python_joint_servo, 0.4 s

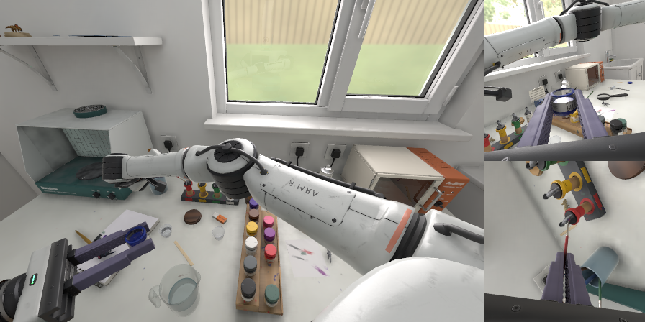R joints 87 -6 -109 36 -129 74 -136, 745 -132 169, 61 -48 -63, 1 80 -60, 5. L joints 34 41 -45 102 -45 48 -80, 430 -11 252, 0 -100 0, -100 0 0, 36. Torso joints 334. Base. Head -35 34. Camera 143 -51 582, 68 -47 -56, -57 -82 0
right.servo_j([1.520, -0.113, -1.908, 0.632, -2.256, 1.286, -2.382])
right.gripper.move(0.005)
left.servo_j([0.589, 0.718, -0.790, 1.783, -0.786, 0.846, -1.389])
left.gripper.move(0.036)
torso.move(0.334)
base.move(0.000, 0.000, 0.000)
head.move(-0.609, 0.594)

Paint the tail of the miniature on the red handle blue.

right.servo_j([1.531, -0.088, -1.912, 0.702, -2.260, 1.312, -2.346])
right.gripper.move(0.000)
left.gripper.move(0.000)
